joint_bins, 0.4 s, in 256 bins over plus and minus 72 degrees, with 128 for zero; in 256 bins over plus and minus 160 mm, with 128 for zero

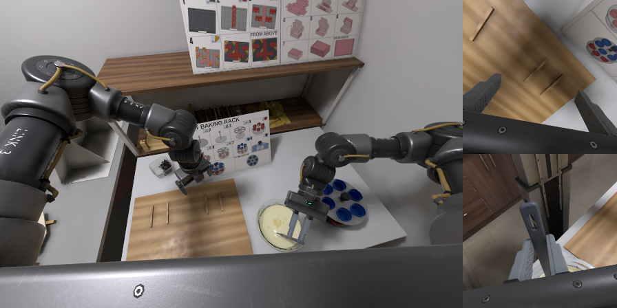R joints 74 48 -103 128 -62 34 15, 202 -199 986, -77 37 -52, 43 90 0, 20. L joints 95 14 -119 116 -63 -7 -131, 420 120 933, 0 0 -100, 65 -76 0, 110. Torso joints 822. Base. Head -3 53. Camera 123 -4 1510, 60 -3 -80, -4 -100 0

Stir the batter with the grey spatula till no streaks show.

136 119 126 103 118 143 112 0 128 128 128 129 128 128 128 255 127 128 128 128 128 128
